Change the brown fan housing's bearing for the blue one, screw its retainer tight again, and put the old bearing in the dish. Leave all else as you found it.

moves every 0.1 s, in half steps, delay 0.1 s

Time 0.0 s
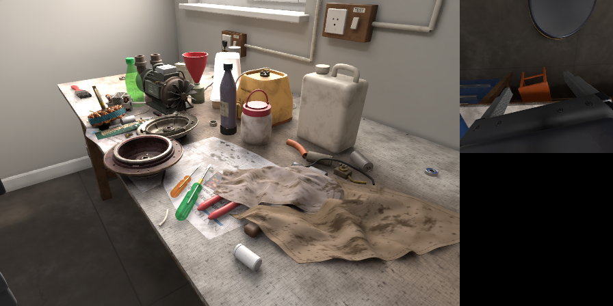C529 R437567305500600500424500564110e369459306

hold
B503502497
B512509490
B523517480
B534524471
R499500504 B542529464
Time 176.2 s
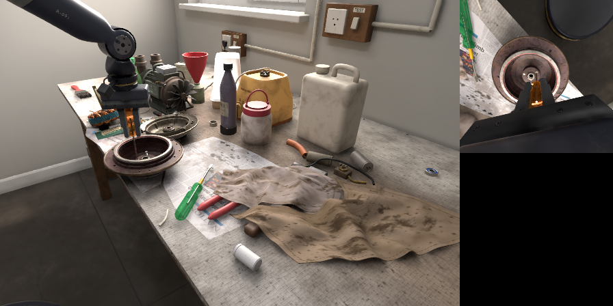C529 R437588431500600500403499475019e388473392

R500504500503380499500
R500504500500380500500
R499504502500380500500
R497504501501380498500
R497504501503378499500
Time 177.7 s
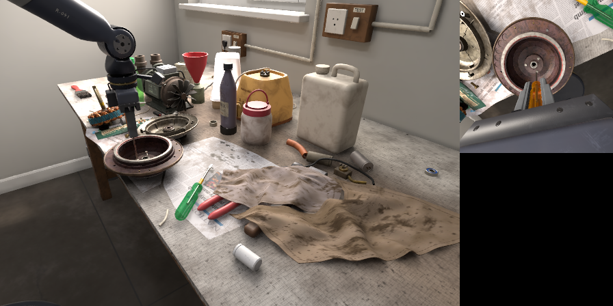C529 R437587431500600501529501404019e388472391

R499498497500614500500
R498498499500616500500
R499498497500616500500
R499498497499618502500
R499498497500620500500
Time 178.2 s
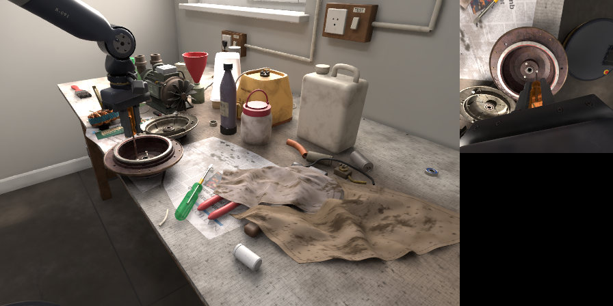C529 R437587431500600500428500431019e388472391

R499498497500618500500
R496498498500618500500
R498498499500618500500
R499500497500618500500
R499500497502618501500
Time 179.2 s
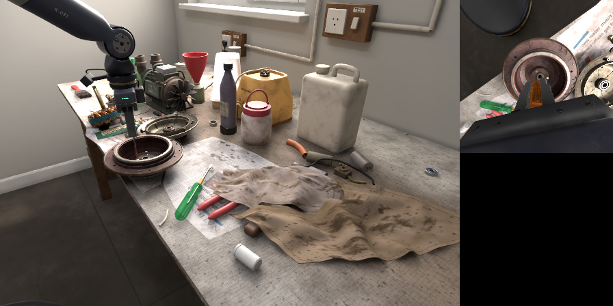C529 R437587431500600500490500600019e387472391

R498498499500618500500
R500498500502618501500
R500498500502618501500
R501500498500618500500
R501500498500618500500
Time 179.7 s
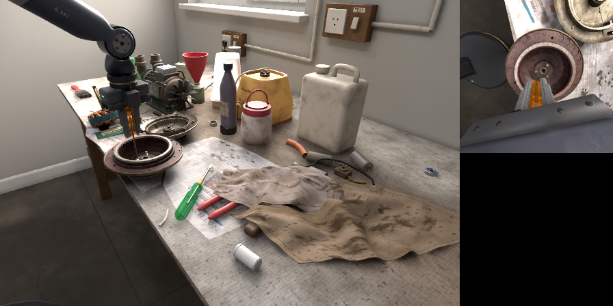C529 R437587431500600500586500552019e388472391

R501498498500618500500
R501498498500618500500
R500498500500618500500
R500500500500610500500
R499504497500568500500
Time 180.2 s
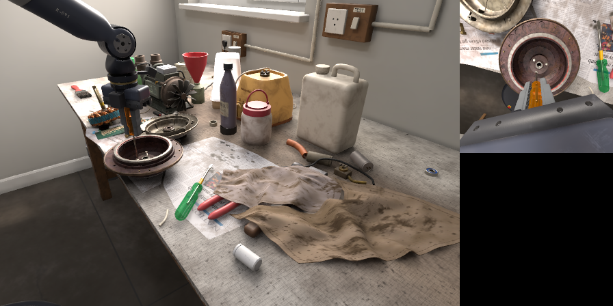C529 R437587432500600500585500447019e388473392

R499508497500516500500
R499506497500454500500
R498504499500406500500
R496504498500386500500
R497504496500380500500
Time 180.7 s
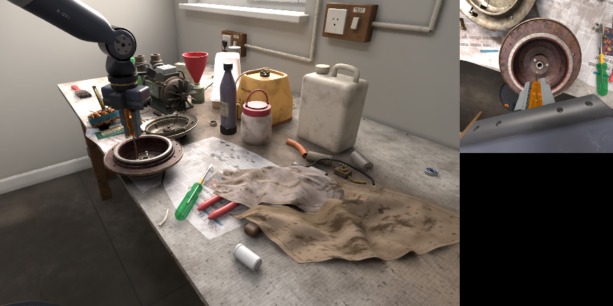C529 R437588432500600500600500492019e388473392

R499504497500380500500
R499504497500380500500
R499504497501380498500
R499504497501380498500
R501504498501380498500
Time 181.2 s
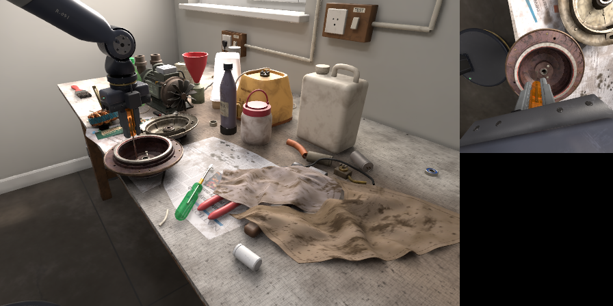C529 R437588431500600500551500586019e388473392

R501504498501378498500
R501504498501378498500
R501504498500380500500
R501504498500380500500
R501504498501378498500
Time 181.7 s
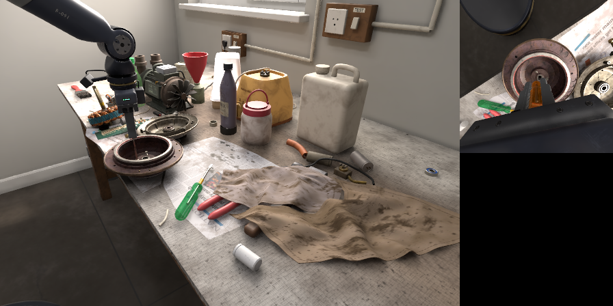C529 R437588431499600500445500583019e388473392

R501504498503378499500
R501504498502380501500
R502504501501380498500
R500504500501380498500
R500504500501380498500
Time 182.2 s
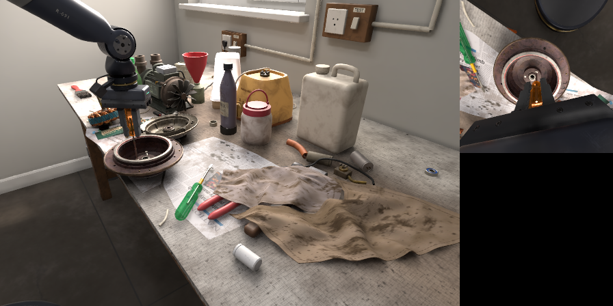C529 R437588431500600500400500497019e388473392

R500504500500378500500
R500504500500378500500
R500504500502378501500
R500504500503378499500
R498504499501380498500
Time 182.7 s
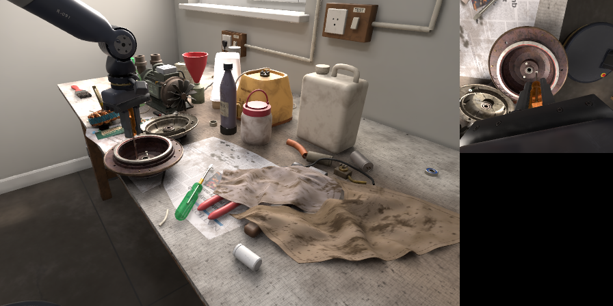C529 R437588431500600500469500405019e388473392

R498504499501378498500
R498504499500386500500
R500504500500428500500
hold
hold
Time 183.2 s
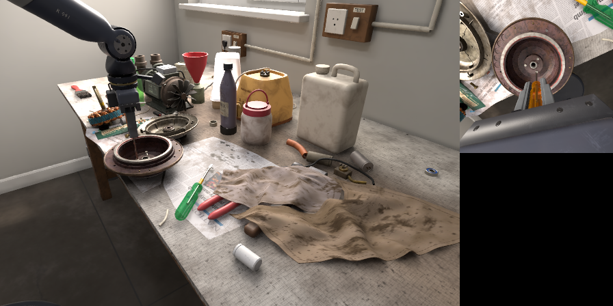C529 R437588431500600500543500410019e388473392

hold
R498498499
R498494499502506501500
R499494497502548501500
R501496498500594500500
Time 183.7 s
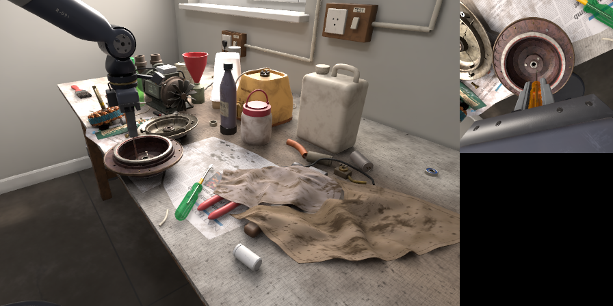C529 R437587431500600501537501407019e388473392

R501498498500612500500
R499498497500618500500
R497498496500618500500
R499498497499618502500
R499498497499618502500
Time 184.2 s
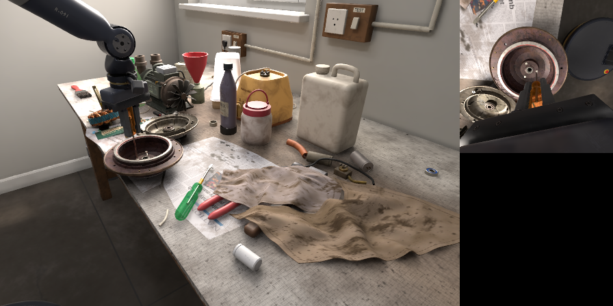C529 R437587431500600501428500431019e388472391

R499500497500618500500
R498500499500618500500
R498498499500618500500
R498498499500618500500
R497498496500616500500
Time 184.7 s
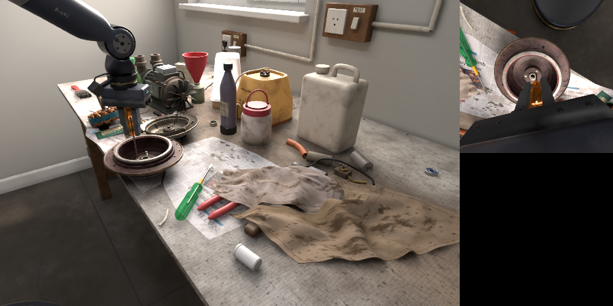C529 R437587431500600500406500535019e388472391

R499498497499618502500
R498498499500618500500
R498498499500618500500
R498498499502618501500
R500498500502618501500
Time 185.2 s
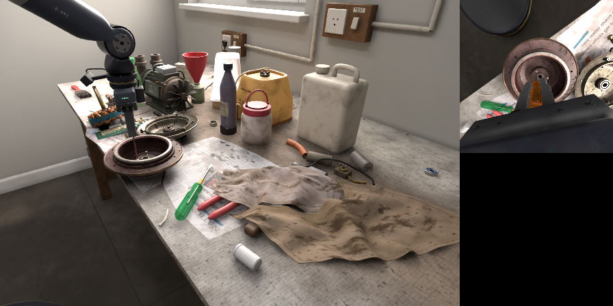C529 R437587431500600500491500600019e388472391

R500498500500618500500
R498498499500618500500
R499498497500618500500
R501498498500618500500
R500498500500618500500
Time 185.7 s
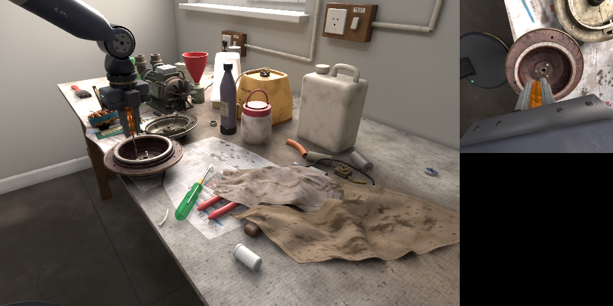C529 R437587431500600500579500561019e387472391

R498500499500618500500
R498498499500616500500
R501498498500618500500
R501500498500610500500
R501506498500568500500
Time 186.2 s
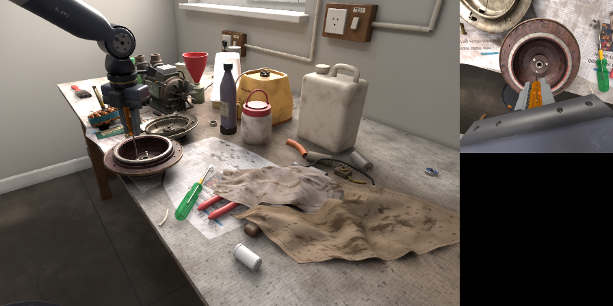C529 R437587431500600500590500456019e388472391

R499508497500516500500
R499504497500454500500
R499504497500406500500
R499504497500386500500
R499504497501380498500
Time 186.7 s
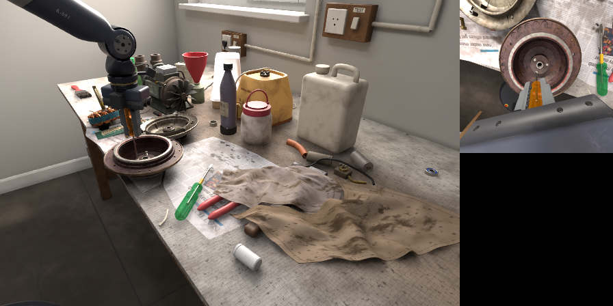C529 R437588431499600500600501492019e388473392

R499504497501378498500
R499504497501380498500
R501504498500380500500
R501504498500380500500
R501504498501378498500
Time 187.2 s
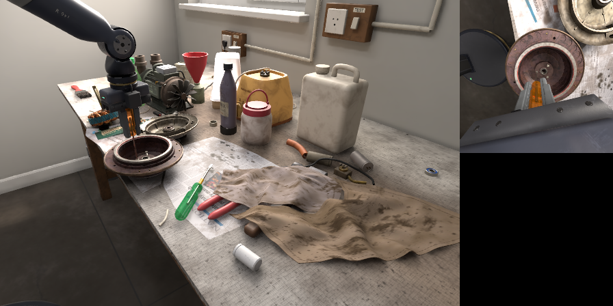C529 R437588431499600500551501586019e388473392

R499504497501380498500
R501504498501378498500
R501504498501378498500
R501504498501378498500
R501504498501378498500
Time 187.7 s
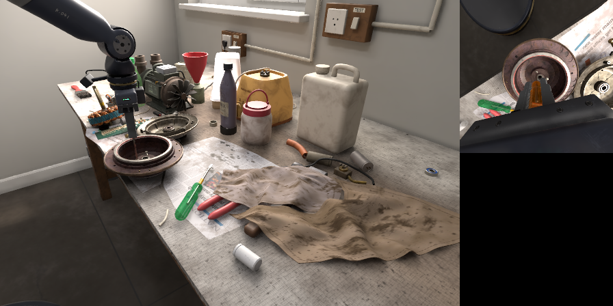C529 R437588431500600500454500589019e388473392

R500504500500378500500
R500504500500380500500
R500504500503380499500
R500504500503378499500
R500504500502378501500
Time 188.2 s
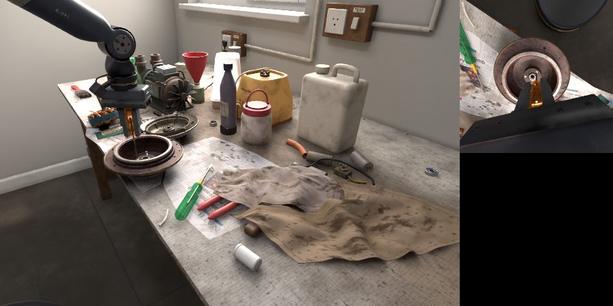C529 R437588431500600500400500497019e388473392

R500504500500380500500
R500504500501380498500
R500504500501380498500
R500504500500378500500
R500504500500380500500
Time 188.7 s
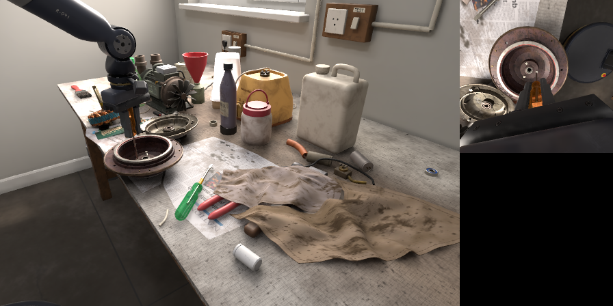C529 R437588431500600500459500409019e388473392

R498504499503380499500
R498504499503386499500
R498504499500430500500
R500504500500474500500
hold
